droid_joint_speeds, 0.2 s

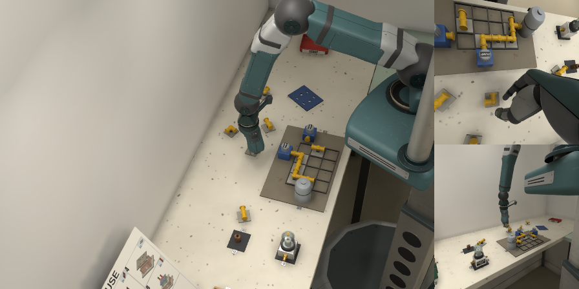R joints -31 61 102 16 -124, 470 207 867, 55 -25 -80, -73 33 -60, 11, tips 15 28 124, 15 66 125, 6 44 74. Torso joints 819. Base. Camera -383 1043 2315, 50 -40 -77, -71 -70 -9

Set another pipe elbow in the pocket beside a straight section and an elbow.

[0.04, 0.22, -0.11, -0.11, -0.01, 0.88, 0.000, 0.000, 0.000, 0.000, 0.000, 0.000, 0.000, 0.000, 0.000, 0.001, 0.000, 0.000, 0.00]
